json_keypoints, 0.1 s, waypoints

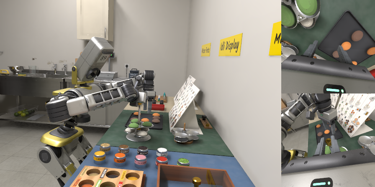R 416 -72 208, 1 94 -35, 100 -1 0, 20. L 421 88 121, -1 0 -100, -56 83 0, 66. Base. Camera 711 -1140 441, -26 95 -17, 96 27 4
{"right": {"points": [415.1, -184.5, 250.6, 395.9, -72.2, 208.2, 435.6, -72.4, 208.1]}, "left": {"points": [422.0, 88.7, 240.7, 397.2, 123.9, 120.7, 445.2, 52.7, 120.6]}, "base": [0.0, 0.0, 0.000]}

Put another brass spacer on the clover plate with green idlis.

{"right": {"points": [415.2, -184.6, 239.2, 406.1, -72.4, 196.5, 426.2, -72.6, 196.5]}, "left": {"points": [421.8, 88.9, 240.7, 397.0, 124.0, 120.7, 445.1, 53.0, 120.7]}}
